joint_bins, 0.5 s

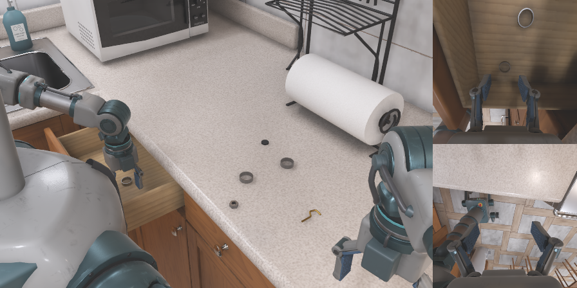R joints 10 107 20 132 -59 97 -134, 287 -349 1092, 0 0 -100, 0 -100 0, 96. L joints 92 79 -110 129 75 -73 -47, 338 344 813, 0 0 -100, 99 -17 0, 54. Torso joints 318. Base. Camera -76 -456 1573, 55 60 -59, 72 -69 -3

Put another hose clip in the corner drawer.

128 128 128 128 128 128 128 255 177 127 154 137 182 78 130 145 128 128 128 128
